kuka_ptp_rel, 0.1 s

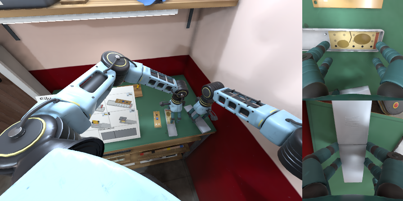R joints 83 3 -107 55 94 -72 -90, 545 -11 62, 0 0 -100, -79 61 0, 42, tips 18 -29 130, 19 29 131, -19 29 131, -19 -29 131. L joints 88 24 -117 79 -86 62 91, 510 119 32, 0 0 -100, 82 58 0, 86, tips 19 51 131, 19 -51 131, -19 -51 131, -19 51 131. Torso joints 729. Base. Head 31 50. Camera 120 41 624, 54 33 -77, 52 -85 0

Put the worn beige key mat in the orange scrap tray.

R: GRIP(26.9)
L: PTP_REL {A1 -0.39, A2 -0.20, A3 -0.07, A4 -0.48, A5 -0.09, A6 -0.26, A7 -0.18}
L: GRIP(85.3)
